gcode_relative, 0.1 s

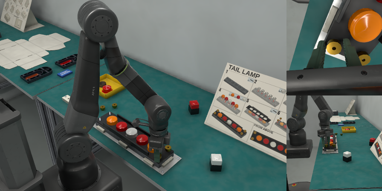R 308 -185 55, 1 0 -100, 87 49 1, 32. Base. Camera -335 -735 902, 60 58 -55, 69 -73 -2

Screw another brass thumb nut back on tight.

G91 G1 X0.0 Y0.0 Z0.0 A0.0 B0.0 C0.0 S0.0
